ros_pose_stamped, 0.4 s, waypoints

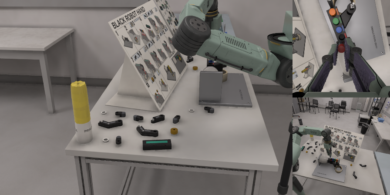R 471 -269 202, -6 -18 -98, -94 34 -1, 14. Base. Camera 503 1105 609, 16 -89 -43, -99 -17 -2
pose: {position: {x: 0.4709, y: -0.2686, z: 0.2015}, orientation: {x: 0.572, y: -0.815, z: 0.055, w: 0.074}}
gripper: {position: 0.0136}
base: {forward: 0.0000, left: 0.0000, turn_left: 0.000}

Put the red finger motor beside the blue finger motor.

pose: {position: {x: 0.4638, y: -0.2838, z: 0.1997}, orientation: {x: 0.572, y: -0.814, z: 0.058, w: 0.077}}
gripper: {position: 0.0000}
